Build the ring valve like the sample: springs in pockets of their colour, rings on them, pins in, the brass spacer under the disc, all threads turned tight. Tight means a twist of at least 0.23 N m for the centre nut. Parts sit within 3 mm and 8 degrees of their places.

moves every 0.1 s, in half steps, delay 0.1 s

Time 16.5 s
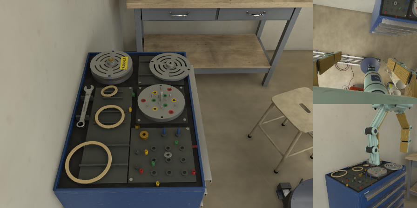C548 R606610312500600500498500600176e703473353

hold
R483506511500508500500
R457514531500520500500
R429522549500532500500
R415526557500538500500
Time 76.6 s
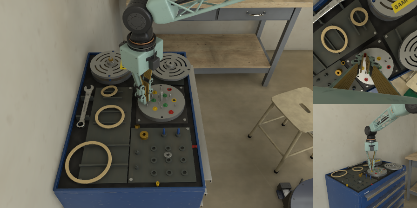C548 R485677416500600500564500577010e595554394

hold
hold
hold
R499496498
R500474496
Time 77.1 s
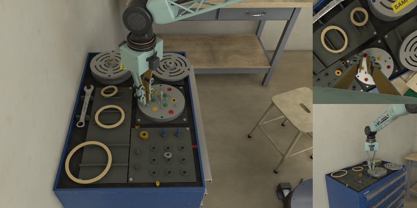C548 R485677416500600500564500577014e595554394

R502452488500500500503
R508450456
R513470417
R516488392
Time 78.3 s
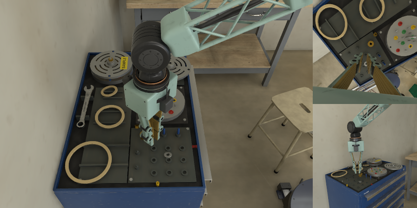C548 R494668362500600501564499577017e602537366

R517500389
R516514398
R513528412
R507542443
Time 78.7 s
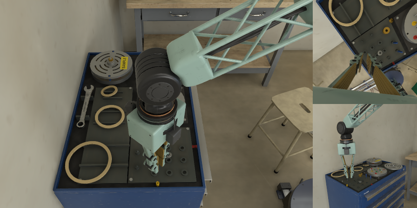C548 R497670340500600501564499577017e604536353

R503546475
R502532495
R502514499
hold
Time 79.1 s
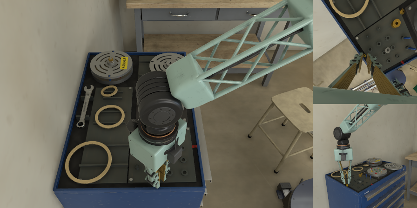C548 R498677334500600501564499577017e602539348

hold
hold
hold
hold
R500514500
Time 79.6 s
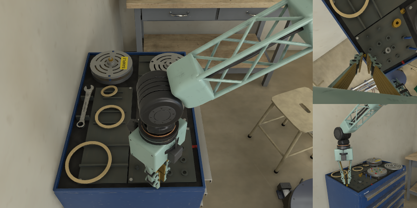C548 R498677334500600500564500577017e602539349

R500524500
R500526500
R500514500
hold
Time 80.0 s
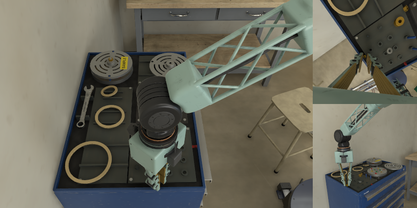C548 R498681334500600500564500577017e601541348

hold
hold
R498500501500500500483
hold
hold
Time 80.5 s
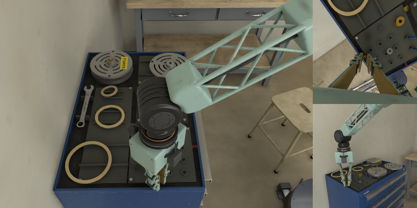C548 R498682334500600500564500577017e601541349

hold
hold
hold
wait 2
R501476502
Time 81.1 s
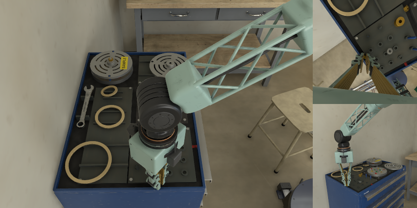C548 R498682334500600500564500577008e601541349

R503452507
R507434527
R510440550
R514458576
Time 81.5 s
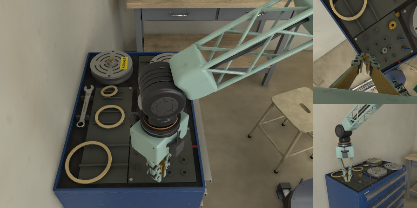C548 R499672338499600500564500577008e604537350

R517478595
R519496603
R519500605
R519500605
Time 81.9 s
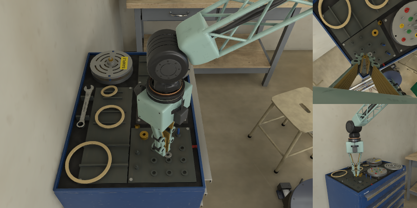C548 R502667357500600499564501577008e608530361

R519500605
R520498602
R519500603
R519500605
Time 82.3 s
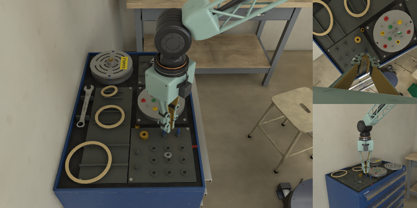C548 R506667379500600499564501577008e610527373

R519502605
R520500602
R519500603
R518504601
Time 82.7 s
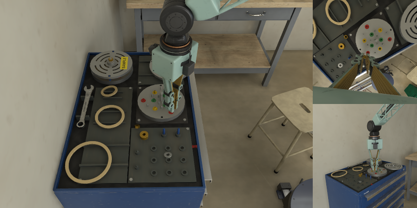C548 R510668401500600499564501577008e613526384

R517512593
R512526560
R505536528
R501528508
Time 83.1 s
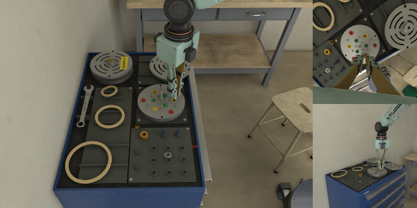C548 R513671417500600498564501577008e613527395

R500512500
hold
hold
hold
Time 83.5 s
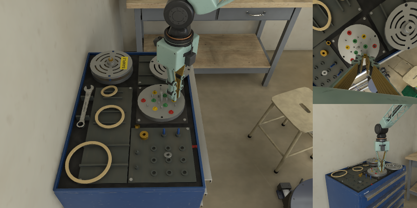C548 R513674417500600500564500577008e612529395

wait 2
R500506500
R500510500
R500512500
R501510502
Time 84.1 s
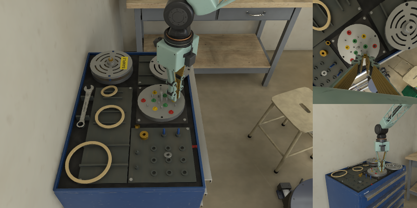C548 R513675417500600500564500577008e612529395

hold
hold
hold
R500502500
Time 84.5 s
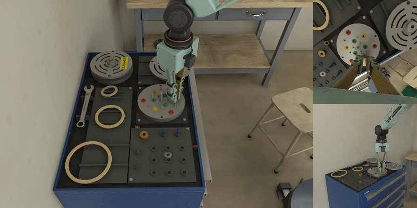C548 R514676418500600500564500577008e612530395

R499506498500500500510
R499506498500500500505
R500502500
hold
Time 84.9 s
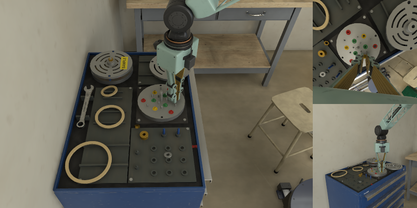C548 R513677417500600500564500577011e611530395

hold
hold
R500496500
R501476497
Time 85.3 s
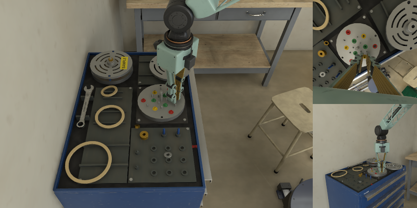C548 R514677417500600500564500577014e611530395

R502456490499498498500
R510454461495486487500
R519468431491470473500
R525488408489460463500
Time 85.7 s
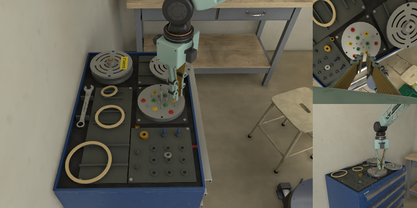C548 R515669412505600498559499581014e613528393

R531496396487458458500
R530502395486458456500
R531506396486458456500
R532502394484458457500
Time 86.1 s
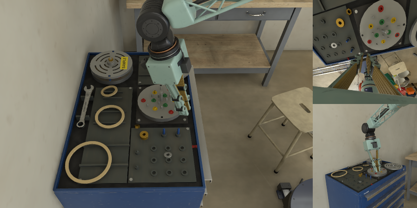C548 R521667392533594496531494595014e603539384

R531506396484458457500
R526520411486462460500
R521538431489470468500
R514548460493484479500
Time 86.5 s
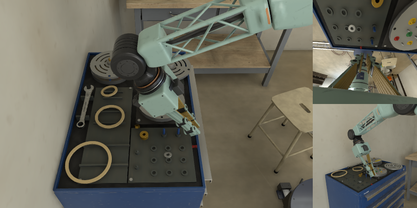C548 R527669372557583501501498600014e591556371

R507550480
R503532497498500496500
R502514499
hold
